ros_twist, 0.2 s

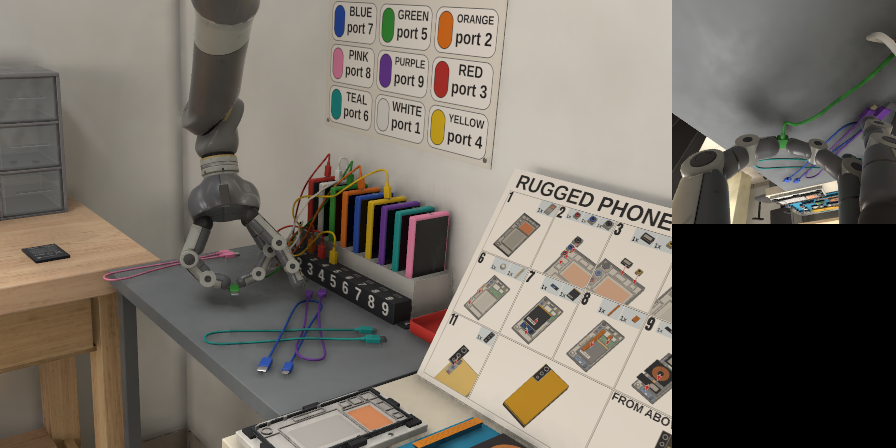R 578 -70 33, -20 -35 -92, 72 -69 11, 7, tips 0 -18 158, 30 106 171, 0 13 160, -30 95 176. Base. Camera -263 -810 473, 80 53 -29, 56 -83 4

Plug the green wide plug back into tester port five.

twist: {linear: {x: 0.000, y: 0.000, z: 0.000}, angular: {x: 0.00, y: 0.00, z: 0.00}}
gripper: {position: 0.000}
thumb: {thumb_x: 0.000, thumb_y: 0.000, thumb_z: 0.000}
index: {index_x: 0.000, index_y: -0.015, index_z: 0.010}
middle: {middle_x: 0.000, middle_y: 0.000, middle_z: 0.000}
ring: {ring_x: 0.000, ring_y: 0.000, ring_z: 0.000}
cmd_vel: {linear: {x: 0.000, y: 0.000}, angular: {z: 0.00}}
